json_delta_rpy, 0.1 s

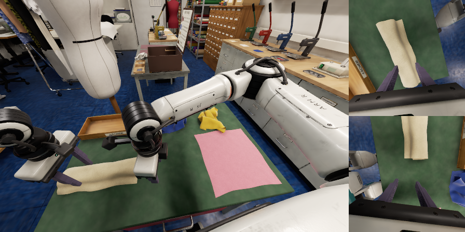R 331 -15 879, 5 -2 -100, 94 -34 5, 60. L 407 242 864, 4 -2 -100, -94 34 -5, 60. Base. Head -17 43. Camera 149 -25 1297, 70 -22 -68, -30 -95 0

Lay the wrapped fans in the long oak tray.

{"base": {"forward": 0.0, "left": 0.0, "turn_left": -2.4}}
